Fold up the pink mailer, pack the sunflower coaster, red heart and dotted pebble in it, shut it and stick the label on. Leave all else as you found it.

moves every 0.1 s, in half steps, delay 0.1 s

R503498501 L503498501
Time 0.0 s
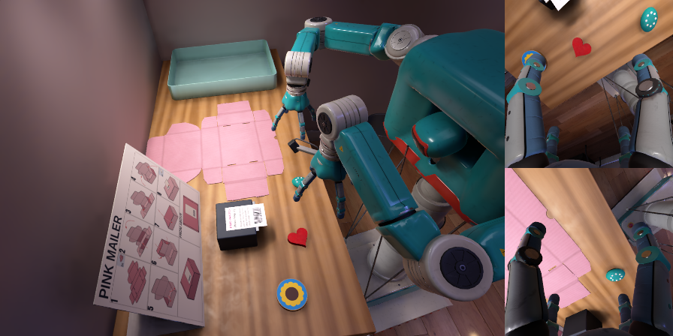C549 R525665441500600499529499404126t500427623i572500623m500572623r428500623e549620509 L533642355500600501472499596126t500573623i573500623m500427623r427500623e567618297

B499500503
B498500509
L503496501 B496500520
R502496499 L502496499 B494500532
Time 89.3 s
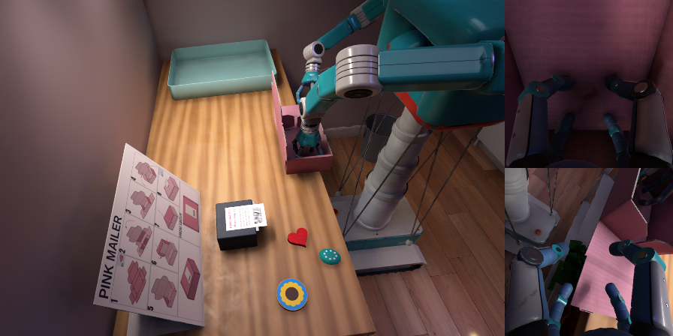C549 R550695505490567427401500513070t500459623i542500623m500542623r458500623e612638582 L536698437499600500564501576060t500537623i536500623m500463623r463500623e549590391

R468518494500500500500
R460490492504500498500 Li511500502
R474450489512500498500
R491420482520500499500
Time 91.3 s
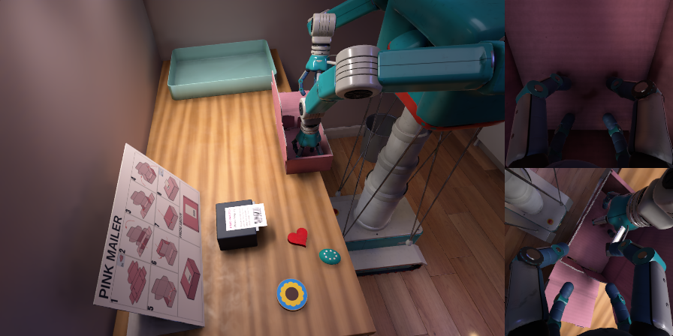C549 R546655469495593463401499512070t500459623i542500623m500542623r460500623e561633554 L537698437499600500564500576061t500537623i537500623m500463623r463500623e549590391

hold
R496500500 Lr502500501
R494500501
R494500501 Li511500502
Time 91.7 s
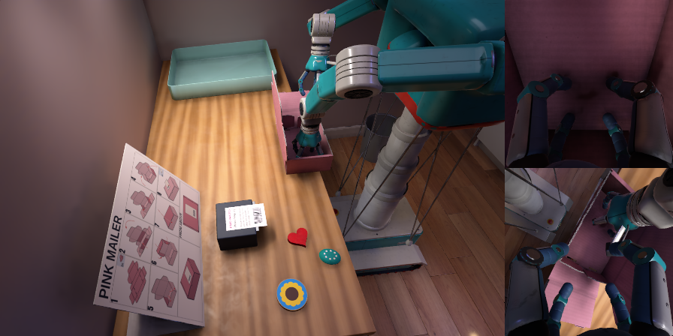C549 R546655469495593463401499512070t500459623i542500623m500542623r459500623e561633554 L537698437499600501564500576061t500537623i537500623m500463623r463500623e549590391

R496500500
hold
hold
R487510532498480505500
R477522564498460513500 Lt500501500
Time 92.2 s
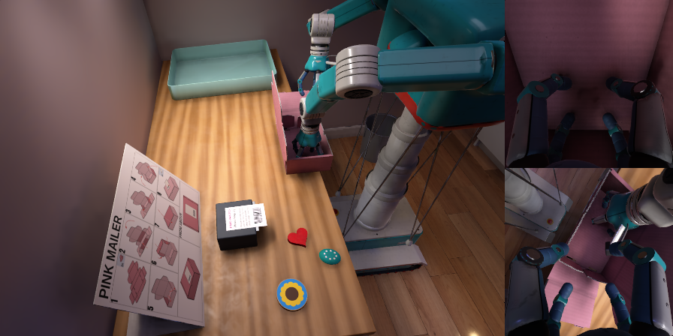C549 R546655469495593463401499510070t500459623i542500623m500542623r459500623e563632557 L537698437499600501564500576061t500537623i537500623m500463623r463500623e549590391

R474526579497454515500 Lt500501500
R473526577498454517500 Lt500501500
R472526576498452517500 Lt500501500r501500501
R473526577497452515500 Lt500500499
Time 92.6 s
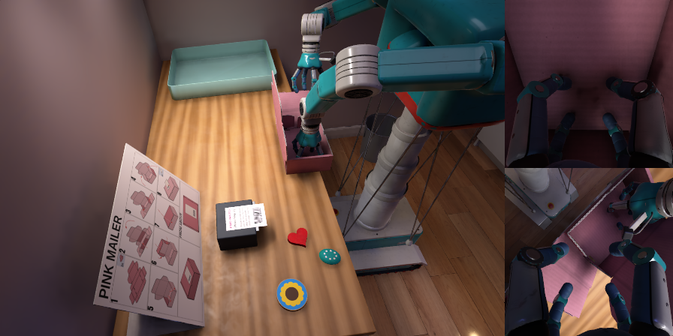C549 R540661486497591459404487477070t500459623i542500623m500542623r459500623e572626573 L537698437499600501564500576061t500537623i537500623m500463623r463500623e549590391

R471526578497452515500 Lt500499500m500499500
R474524575498452517500 Lt500499500
R474524575498452517500
R475528576497454515500
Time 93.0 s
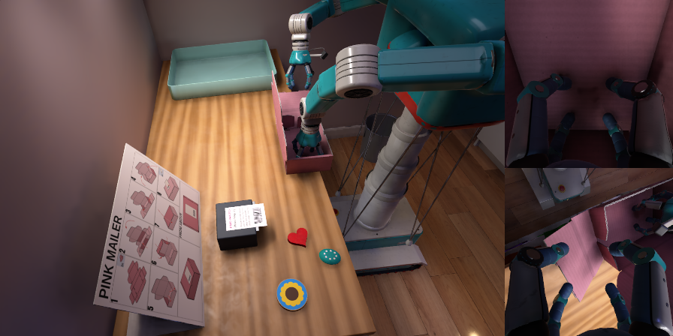C549 R535667502501590457420475446070t500459623i542500623m500542623r459500623e580620582 L537698437499600501564500576060t500537623i537500623m500463623r463500623e549589391

R479544576483468511500 Li511500501
R485562571469482505500
R492582554457492500500
R495590525454496499500 Li510500502
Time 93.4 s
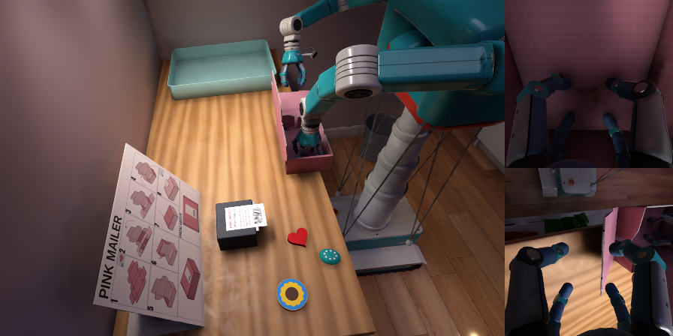C549 R531678518505582443434460437070t500459623i542500623m500542623r459500623e590624585 L537698437499600500564500576060t500537623i537500623m500463623r463500623e549590391

R500566482463498499500
R504530446477500499500
R503500433481500499500 Lt500500501
R504482435481500499500
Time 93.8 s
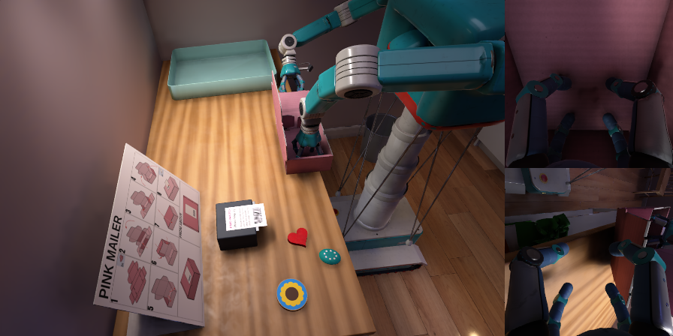C549 R532689512506565425434446448070t500459623i542500623m500542623r459500623e592635578 L537698437499600500564500576060t500537623i537500623m500463623r463500623e549590391

R503468437486500498500
R503460437491500500500
R502462436
R503468433 Lt500501500
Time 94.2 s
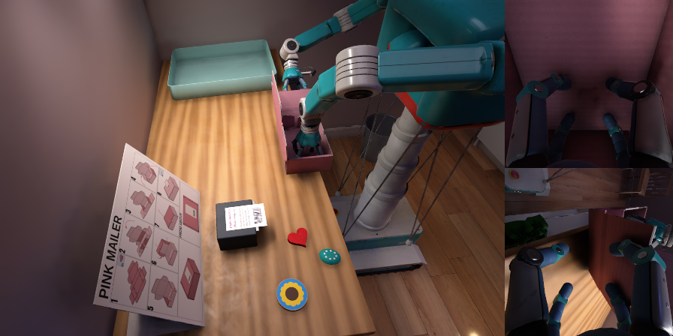C549 R533682498506558419433442454069t500459623i542500623m500542623r459500623e590637576 L536698437499600501564500576060t500537623i537500623m500463623r463500623e549590391

R504478430 Lr500500502
R503486428 Lm500500501
R504498435 Lm500500501
R504508446502500499500 Lm500500501
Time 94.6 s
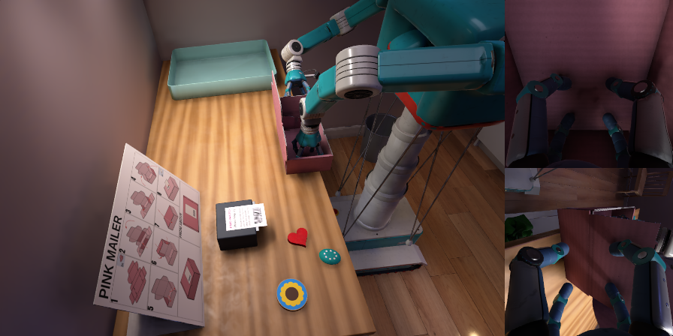C549 R534678483506558419433442454069t500459623i542500623m500541623r459500623e586640571 L536698437499600500564500576060t500537623i537500623m500463623r463500623e549590391

R503516462515500499500 Lm500499500
R500520473530500500500 Lm500500499
R497520486538500503500 Lm500500499
R497520495539500505500i500500501m500501500 Li509500502m500499500
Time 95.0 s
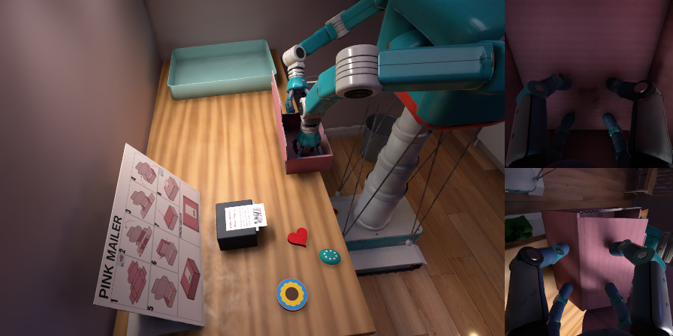C549 R535681476506568427434448446069t500459623i542500623m500541623r459500623e579639567 L537698437499600500564500576060t500537623i537500623m500463623r464500623e549590391

R498520501538500503500 Lm500500501
R498518501537500501500
R496512502525500500500
Ri497500500m500499500
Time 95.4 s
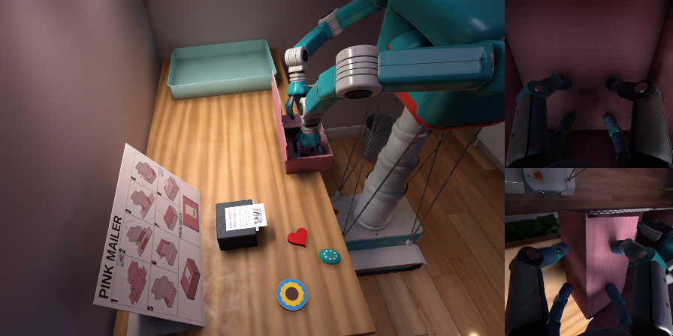C549 R535685475504585447435462434070t500459623i544500624m500543623r459500623e572637563 L536698437499600500564500576061t500537623i537500623m500463623r464500623e549590391

Ri496500500 Lm500501500r499500501
hold
hold
R501508497516500501500t500505500i494500500m500495500r505500500
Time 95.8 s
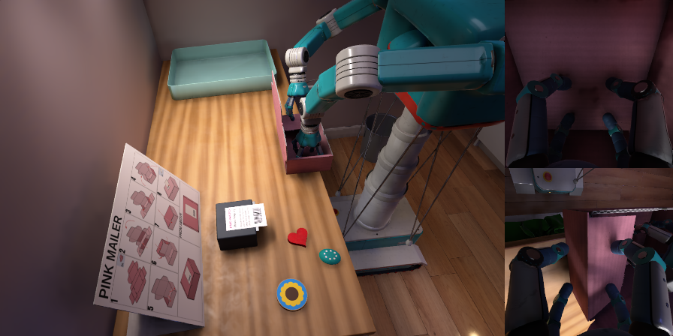C549 R534685476504586449435463434070t500459623i544500624m500543623r459500623e572637563 L536698437499600500564500576061t500537623i537500623m500463623r463500623e549590391

R503514494530500502500i495500500
R503512485538500503500t500505500i495500500m500495500r505500500 Li509500503
R501512481539500502500t500505500i500500499m500501500r505500500 Lr499500502
R499522485538502503500t500505500i501500500r505500500
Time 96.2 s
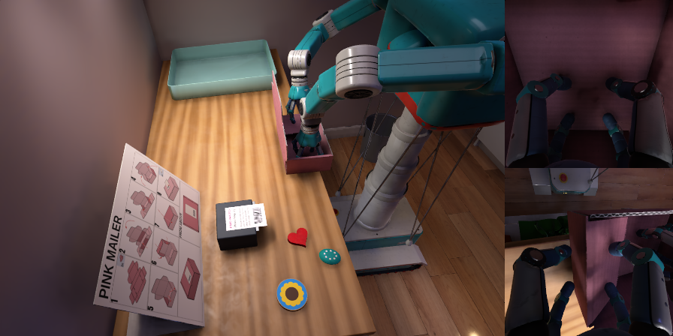C549 R535687474502595468436477427062t500464623i541500624m500540623r463500623e564636554 L536698437499600501564500576061t500537623i537500623m500463623r463500623e549590391

R500532491538502503500t500505500i501500500r505500500
R500534496537500501500t500505499i491500499m500491499r509500498 Lm500501500
R500530496532500501500t500505498i488500498m500488498 Li509500502
R499520498521500501500t500507498i486500498m500486498r509500497 Lm500499500
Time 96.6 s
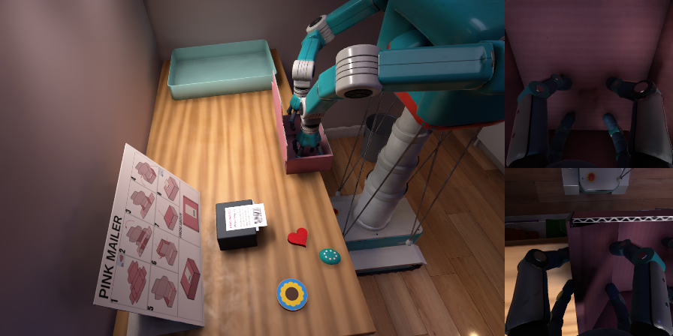C549 R535694473499600497435498424055t500469622i537500623m500537622r469500623e558636543 L536698437499600501564500576060t500537623i537500623m500464623r463500623e549590391

R500508500t500507498r510500497
R499504503t500509498i493500499m500492499r512500497
R499502503t500510498i493500499m500492499r513500497
R499500503t500510498i492499498m500491498r514499496
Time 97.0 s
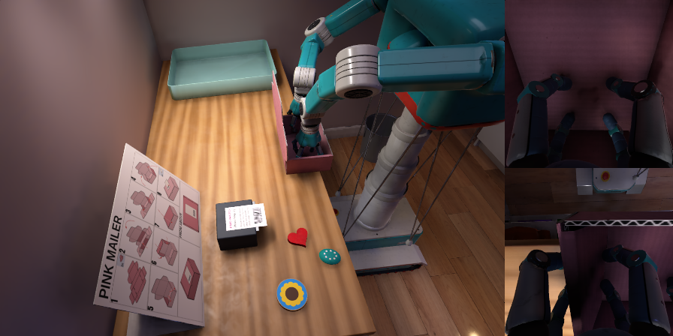C549 R535695473499600501435500424042t500474621i529500622m500530622r474500621e557636542 L536698437499600501564500576061t500537623i537500623m500463623r463500623e549590391

Rt500510497i490499497m499489497r514499496 Li510500502
R499500503t500510497i488499496m499487496r514499495
R500500504t500510496i487499495m499486495r515499494
R500500504t500510496i486499495m499485495r515499494
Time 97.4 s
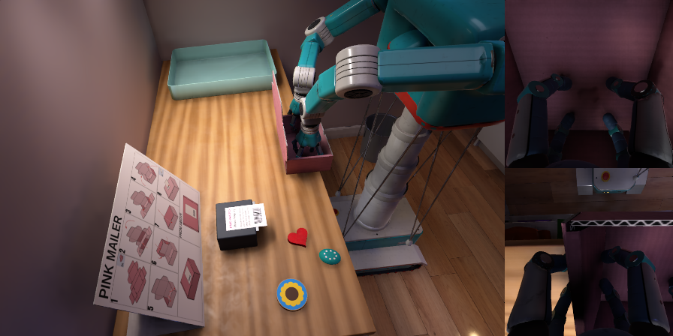C549 R535695474499600500435500424037t500477621i528500622m500528622r478500621e558636543 L536698437499600501564500576061t500537623i537500623m500463623r463500623e549590391

R498500505t500510496i485499495m499484494r516499493 Lm500501500
Rt500511495i484499494m499482493r516499493
Rt500511495i482499493m499481492r517499492
Rt500511495i482498493m499481492r517499492
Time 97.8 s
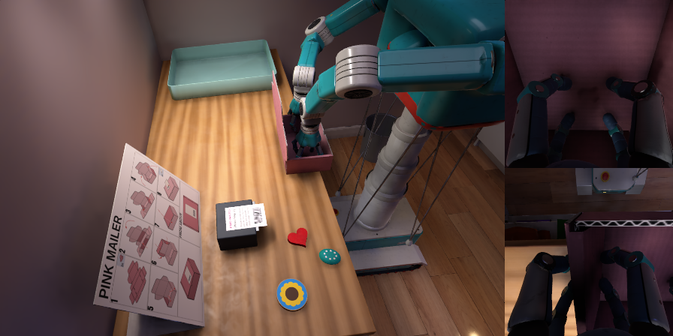C549 R535695474499600500435499424033t500479621i526500621m500526621r480500621e558636543 L536698437499600501564500576060t500537623i537500623m500463623r463500623e549590391

Ri483498492m499481491r517498491
Rt500511494i484498492m499483492r518498490
R500498500t500511494i486498493m498485493r518498490
Rt500511494i488498495m498487494r518498490 Lt500500501r500500502
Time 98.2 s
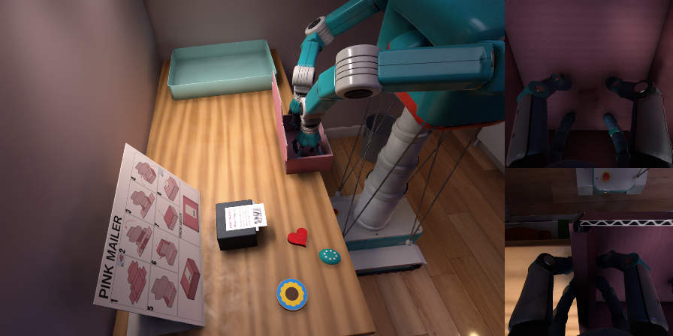C549 R535696475500600500435500424022t500483619i518500618m500518619r484500620e558636543 L536698437499600501564500576060t500537623i537500623m500463623r463500623e549590391

Ri489498495m498488494r518498490
Rt500510494i489498495m498488494r518498489
Ri490497495m498488494r518498489 Lm500499500
Rt500510494i490497494m497488493r518497487
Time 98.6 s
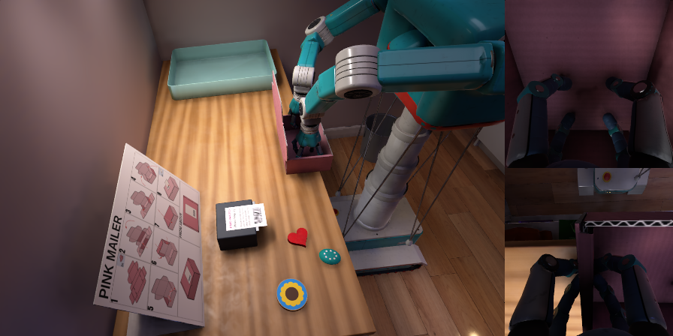C549 R535696476500600501435500424013t500487618i514500617m500514617r487500618e558636543 L536698437500600501564500576060t500537624i537500623m500464623r463500623e549590391

Rt499515492i484497492m497483491r524497484 Lt500500499
Rt499516492i484497491m497482490r525497483
Rt499516491i483497490m497481489r526497482
Rt499517489i481497488m497480487r527497479
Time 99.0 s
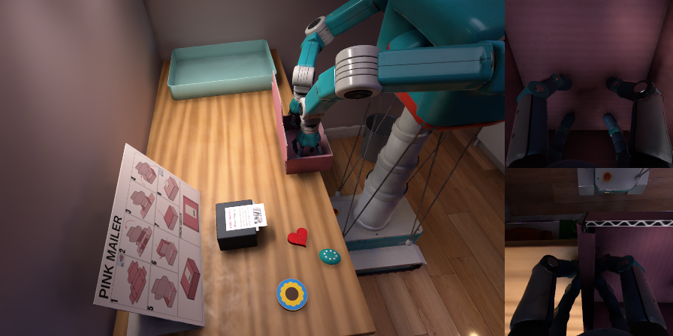C549 R535696476500600501435500424012t500488619i513500618m500514618r488500619e558636543 L536698437499600501564500576060t500537623i537500623m500463623r463500623e549590391

Rt499517488i480497487m497479486r528497478
Rt499518487i480496486m497478485r529497476 L503514496r500500501
Rt499519486i479496485m496478484r530497475 L503490496i511500501
R494498489t499519486i478496485m496477484r531497474 L499474494
R483498484i474500479m500473479 L486476487i503500500
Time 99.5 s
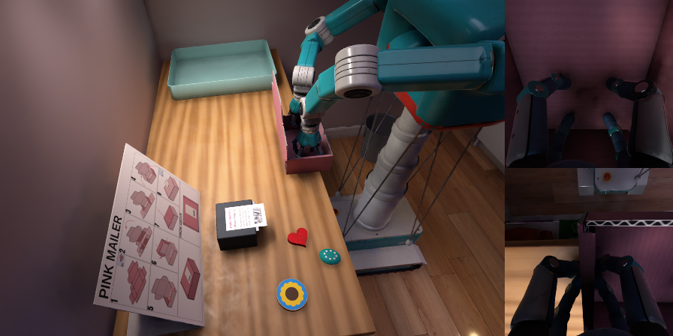C549 R535696475500600500435500424011t500489619i513500618m500514618r488500619e558636543 L536697437500600500565500576061t500537623i544500624m500463623r463500624e549587390

R470496477500498500500 L475488477500498500500i494500499r500500499
R457496470500496500500t500520485i473500478m500472477r532500473 L462496470500496500500i491500499
R452498464500496500500t500521484i472500477m500471476r532500471 L456498467500496500500
R451498462 L456498464
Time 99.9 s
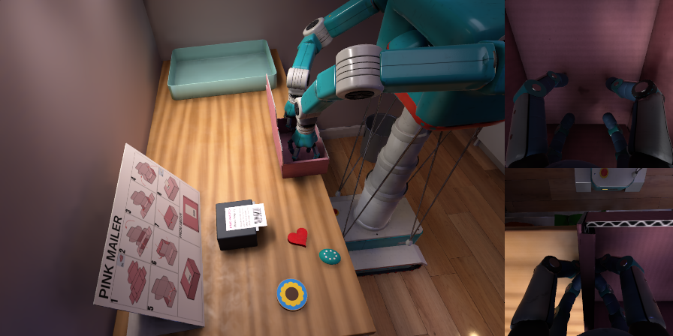C549 R526696468500600500437500422011t500489618i513500618m500514618r488500619e554634535 L528695431500600500563500578061t500537623i539500623m500463623r463500623e549588385

R456498467500498500500 L459496465500498500500
R461496473 L462496470
R471496479501498502500 L474504480500498500500
R485498490 L488516490
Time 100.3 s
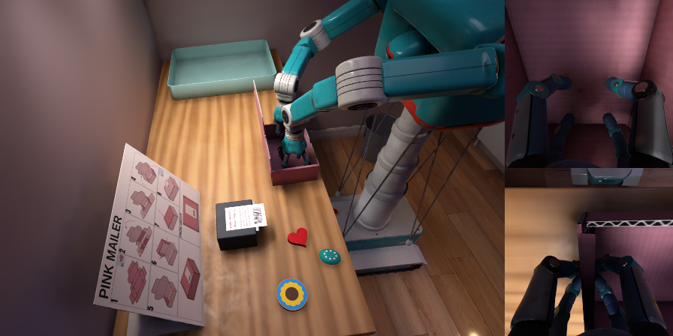C549 R518695463500600500438500421011t500489618i513500618m500514618r488500619e551632526 L521695425500600500562500579061t500537623i537500623m500463623r463500623e549591380

L499524498
L503526501
L503522501
L504522498
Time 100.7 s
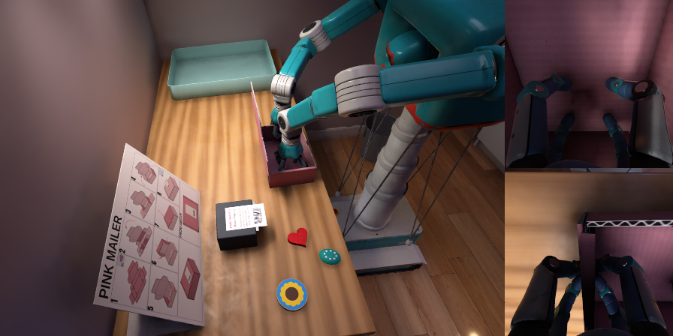C549 R517696462499600500439499421011t500489618i513500618m500514618r488500619e551632525 L520698424499600500562500579061t500537623i536500622m500463623r462500623e549594381

Lt500500501m500500501r501500501
Lt500498500i497500500m500504500r503500500
Lt500493499i490500498m500510498r511500498
R500496500t500519485i473500478m500472477r531500473 Lt500489497i484500496m500517496r517500496
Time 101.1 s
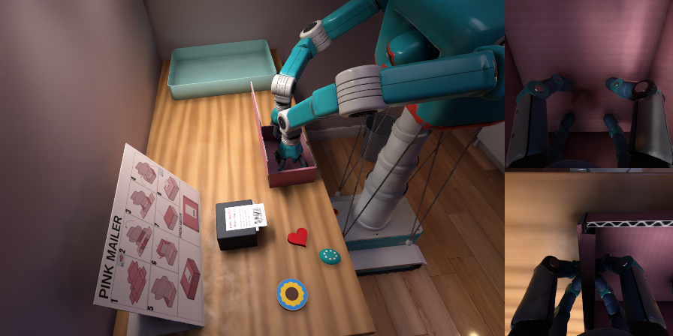C549 R517696462499600500439499421011t500489618i513500618m500514618r488500619e551632525 L520698424499600500562500579060t500537622i534500622m500464622r463500622e549595380

R496494500t500508494i485500490m500484490r518500487
R493494499t500491503i505500502m500504502r496500501 Lt500493499i496500499m500508499r506500499
R490494498t500482505i516500505m500516505r483500504 Lt500497501i504500502m500498502r497500502
R488494499t500481505i519500505m500518505r480500504 Lt500500502i508500503m500493503r493500503
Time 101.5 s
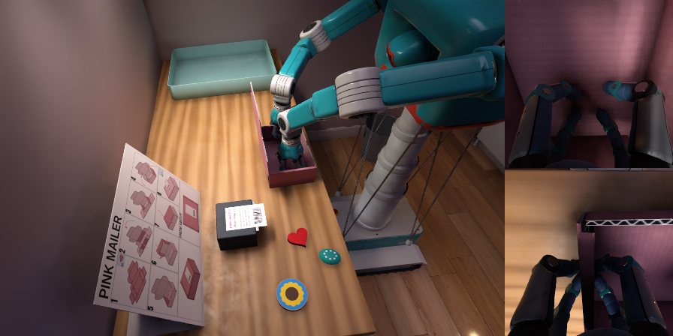C549 R516695462499600500439499421023t500481621i518500620m500517620r484500620e550631524 L520699425500600502562498579041t500532620i523500620m500477619r476500620e549595380

R490496498m500517504r483500503 Lt500501502i508500503m500491503r492500503
R494486497t500496500i506500501m500506501r493500501 Li508500503m500491503r492500503
R496460497i501500500m500501500r499500500 Lt500502501i508500502m500491502r492500502
R497440499t500501500i499500500e483472511 Li508500502m500491502r492500502
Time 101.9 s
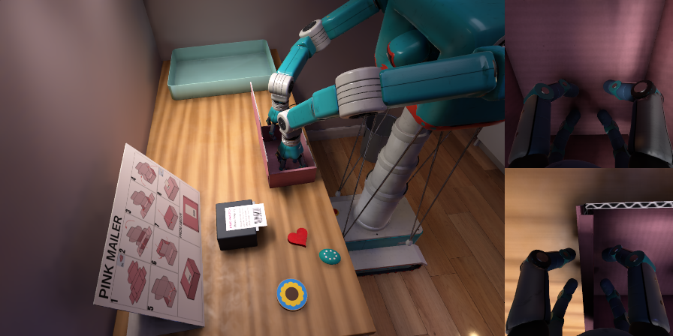C549 R514689461499600500439499421048t500470623i531500623m500531624r469500623e549630524 L520699425500600502562499579046t500533621i526500621m500474620r474500621e549595380

R498432501t500501500 Lt500502501i508500502r492500502
R500440491m500499500 Li508500502m500492502r492500502
R503462471
R504482460 Lr492500502
